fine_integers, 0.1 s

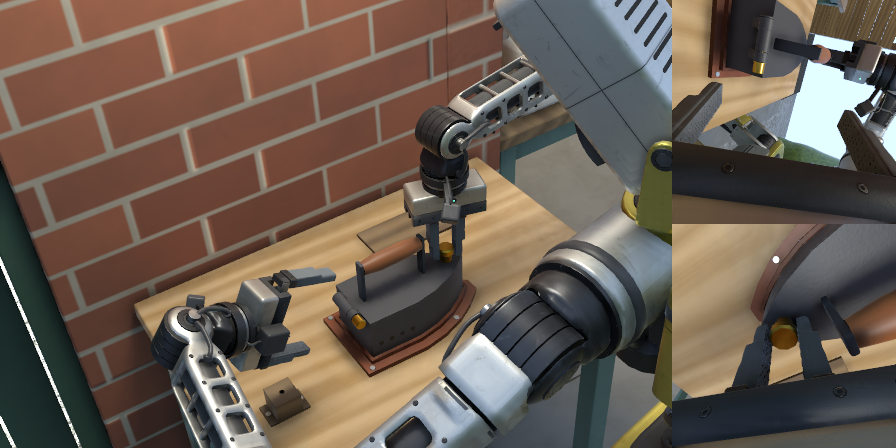R 392 -10 108, 0 0 -100, 45 89 0, 25. L 388 249 159, 0 -90 -43, -8 -43 90, 110. Base. Camera -354 738 1015, 63 -46 -62, -65 -76 -9
39218,-1013,10826,7311,30521,19,2480,38807,24949,15861,20177,-842,541,11000,0,0,0

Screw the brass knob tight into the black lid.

39215,-1018,10829,14840,27651,6,0,38805,24945,15876,20180,-851,543,11000,12,-1,0
